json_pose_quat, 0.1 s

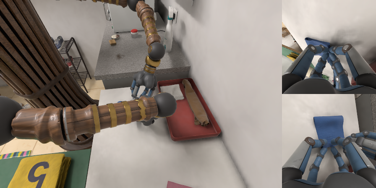R 658 -96 855, -51 30 -81, 49 87 2, 24, tips 0 -22 179, 22 0 179, 0 22 179, -22 0 179. L 631 -15 853, -24 -44 -87, 26 83 -49, 8, tips 0 15 176, 13 0 175, 0 -12 174, -12 0 174. Base. Camera 834 -444 1419, -26 62 -74, 94 33 -5
{"right": {"position": [0.658, -0.096, 0.855], "rotation": [0.298, -0.238, -0.920, -0.087], "gripper": 0.024, "thumb": [0.000, -0.022, 0.179], "index": [0.022, 0.000, 0.179], "middle": [0.000, 0.022, 0.179], "ring": [-0.022, 0.000, 0.179]}, "left": {"position": [0.631, -0.015, 0.853], "rotation": [0.082, -0.160, -0.953, 0.246], "gripper": 0.008, "thumb": [0.000, 0.015, 0.176], "index": [0.013, 0.000, 0.175], "middle": [0.000, -0.012, 0.174], "ring": [-0.012, 0.000, 0.174]}, "base": [0.000, 0.000, 0.000]}

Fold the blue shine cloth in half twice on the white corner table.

{"right": {"position": [0.665, -0.094, 0.855], "rotation": [0.277, -0.234, -0.927, -0.099], "thumb": [0.000, -0.022, 0.180], "ring": [-0.022, 0.000, 0.178]}, "left": {"position": [0.638, -0.011, 0.852], "rotation": [0.062, -0.164, -0.957, 0.232], "gripper": 0.012, "thumb": [0.000, 0.017, 0.177], "index": [0.016, 0.000, 0.176], "middle": [0.000, -0.016, 0.176], "ring": [-0.015, 0.000, 0.175]}}
